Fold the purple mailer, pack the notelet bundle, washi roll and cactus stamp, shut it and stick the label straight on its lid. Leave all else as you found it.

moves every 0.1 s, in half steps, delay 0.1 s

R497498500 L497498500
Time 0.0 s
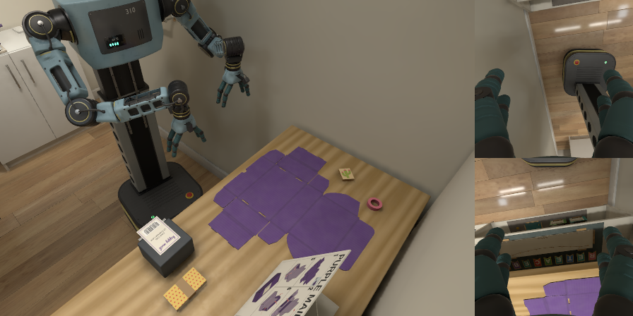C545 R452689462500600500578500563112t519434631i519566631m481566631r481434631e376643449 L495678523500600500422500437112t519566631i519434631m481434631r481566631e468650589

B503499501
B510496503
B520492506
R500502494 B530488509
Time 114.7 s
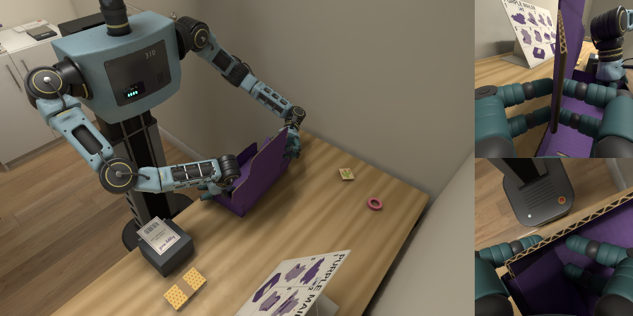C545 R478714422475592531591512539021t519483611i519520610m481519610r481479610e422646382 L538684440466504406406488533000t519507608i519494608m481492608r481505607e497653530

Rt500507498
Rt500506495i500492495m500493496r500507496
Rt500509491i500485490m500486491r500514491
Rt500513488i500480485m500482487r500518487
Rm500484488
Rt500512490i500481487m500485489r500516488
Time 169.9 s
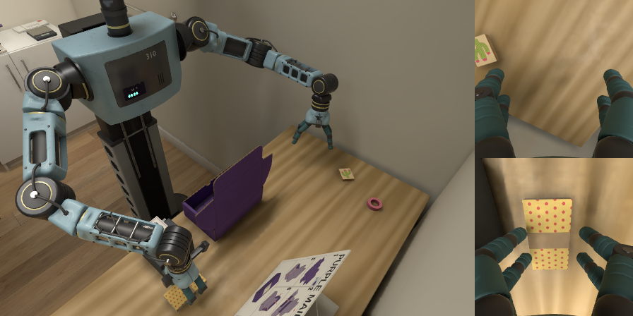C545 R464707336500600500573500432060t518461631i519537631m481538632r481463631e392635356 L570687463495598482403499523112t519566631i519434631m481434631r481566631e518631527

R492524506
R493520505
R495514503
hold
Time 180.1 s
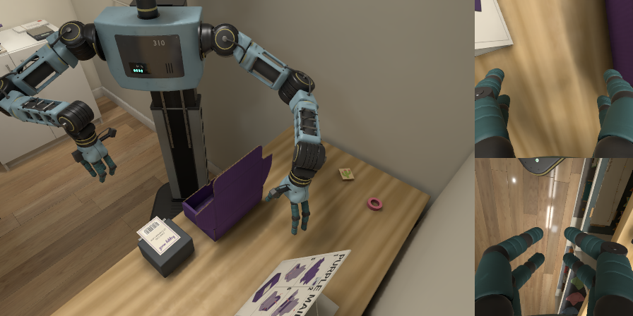C545 R391676414500600500581500442024t518480631i519520631m481520631r481480631e323627448 L535687382483598492451499587112t519566631i519434631m481434631r481566631e547631464

hold
hold
hold
L527502496495482506500t500488500i500512500m500512500r500488500
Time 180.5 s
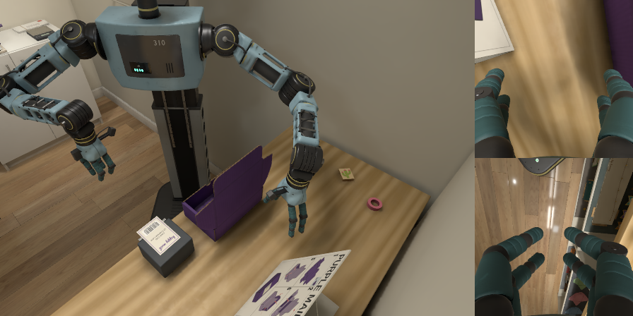C545 R390676415500600500580500441024t518480631i519520631m481520631r481480631e323627451 L534687381483598492452499588112t519566631i519434631m481434631r481566631e547631462

L559508492488462514500
L596512489482438521500t500489500i500511500m500511500r500489500
L620518494477420525500t500490499i500510499m500510499r500489499
L631518506474412522500t500489500i500511500m500511500r500489500
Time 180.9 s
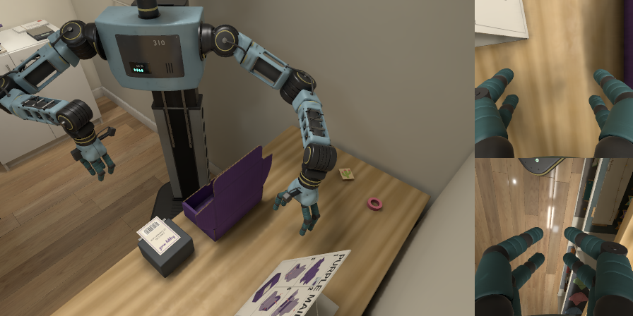C545 R390676415500600500580500441024t518480631i519520631m481520631r481480631e323627451 L543689379478596482434500576091t519553631i519446632m481446632r481554631e549631465

L634516518469408518500t500490500i500511500m500511500r500490500
L632514536468410513500t500496500i500506500m500506500
L631512550468412510500t500498500
L629510559469414505500t500495500i500506500m500506500r500493500
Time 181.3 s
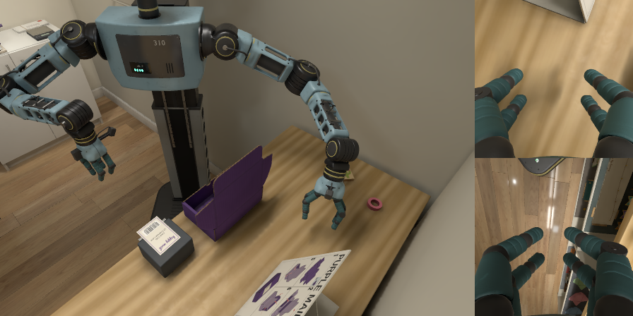C545 R391676415500600500580500441024t518480631i519520631m481520631r481480631e323627451 L565692382484589457406500534071t519543631i519456631m481456631r481544631e553628476

L626510564472414502500t500489499i500515499m500515499r500485499
L621508568477414499500t500497500i500504500m500504500r500496500
L621510571480412496500t500504500i500496500m500496500r500504500
L618510571484412494500r500508500
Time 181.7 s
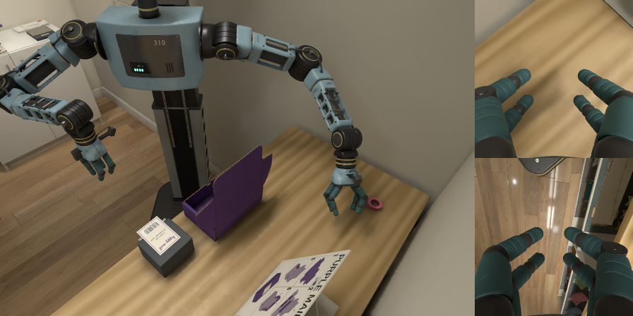C545 R391676415500600500580500441024t518480631i519520631m481520631r481480631e323627451 L586694391507581442401499487056t519537631i519464631m481464631r481535631e556622489

L617510572485410493500m500495500
L616512574488408493500
L614512575491408492500
L602510568495416493500
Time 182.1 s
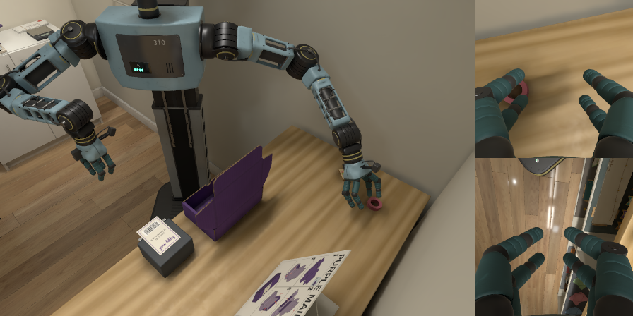C545 R391676415500600500580500441024t518480631i519520631m481520631r481480631e323627451 L606696403537577447419499441068t519542631i519458631m481458631r481542631e555624496

L583508557498430493500e486538486
L552504538500452494500e492522485
hold
hold
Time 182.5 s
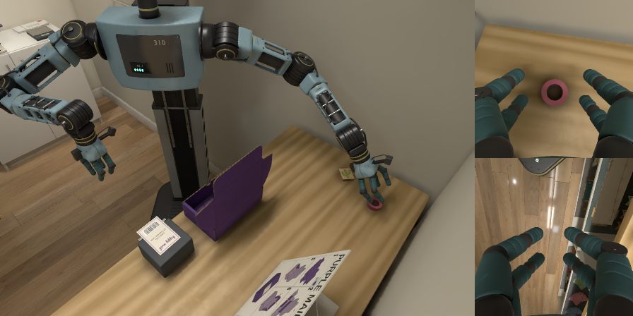C545 R391676415500600500580500441024t518480631i519520631m481520631r481480631e323627451 L619697411555575463445500417068t519542631i519458631m481458631r481542631e553630495

hold
hold
hold
L502510494
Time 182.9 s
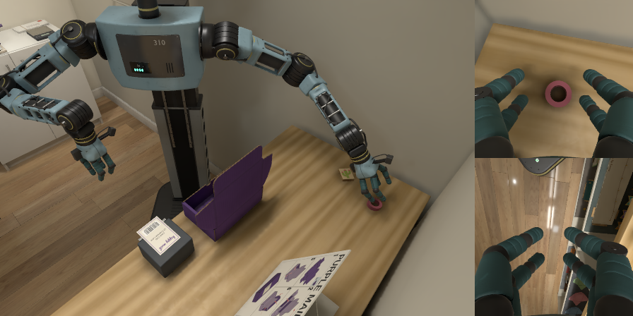C545 R391676415500600500580500441024t518480631i519520631m481520631r481480631e323627451 L620697412557574465447500415068t519542631i519458631m481458631r481542631e553631494

L506522487
L510534482
L508540481r500499500
L506542487t500496500i500506500m500507500r500493500
